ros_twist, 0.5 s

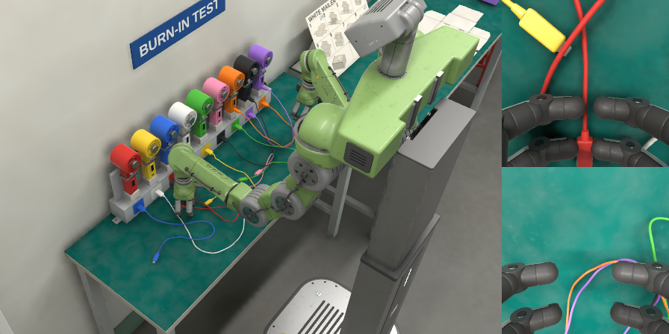R 426 -341 110, 0 0 -100, 0 100 0, 39, tips 19 -27 131, 18 27 130, -18 27 130, -18 -27 131. L 546 187 -4, -1 -1 -100, -54 84 0, 5, tips 18 13 128, 18 -8 127, -18 -12 129, -18 12 129. Base. Camera -345 1065 1531, 40 -55 -73, -79 -61 3

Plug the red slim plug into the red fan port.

right_twist: {linear: {x: 0.000, y: 0.000, z: 0.000}, angular: {x: 0.00, y: 0.00, z: 0.00}}
right_gripper: {position: 0.038}
right_thumb: {thumb_x: 0.000, thumb_y: 0.000, thumb_z: 0.000}
right_index: {index_x: 0.000, index_y: 0.000, index_z: 0.000}
right_middle: {middle_x: 0.000, middle_y: 0.000, middle_z: 0.000}
right_ring: {ring_x: 0.000, ring_y: 0.000, ring_z: 0.000}
left_twist: {linear: {x: 0.001, y: 0.001, z: -0.001}, angular: {x: 0.00, y: 0.00, z: 0.00}}
left_gripper: {position: 0.000}
left_thumb: {thumb_x: 0.000, thumb_y: -0.010, thumb_z: -0.001}
left_index: {index_x: 0.000, index_y: 0.010, index_z: -0.002}
left_middle: {middle_x: 0.000, middle_y: 0.010, middle_z: -0.002}
left_ring: {ring_x: 0.000, ring_y: -0.010, ring_z: -0.002}
cmd_vel: {linear: {x: 0.000, y: 0.000}, angular: {z: 0.000}}
